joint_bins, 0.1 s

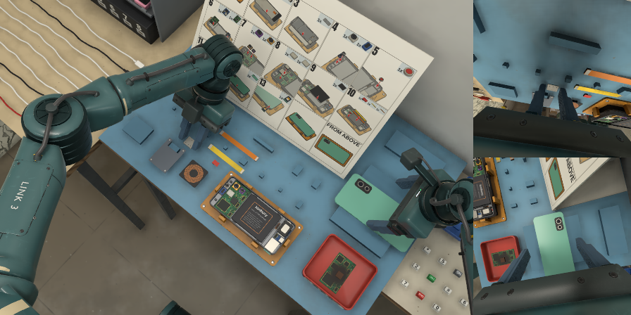R joints 74 17 -75 57 -92 78 -54, 592 -58 75, 1 34 -94, 100 0 0, 90. L joints 72 37 -87 54 92 -105 17, 476 330 16, -50 1 -86, -1 -100 0, 26. Torso joints 376. Base. Camera 260 39 861, 27 21 -94, 63 -78 1

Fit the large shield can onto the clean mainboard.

128 128 128 128 128 128 128 210 128 129 128 129 128 129 128 53 128 128 128 128
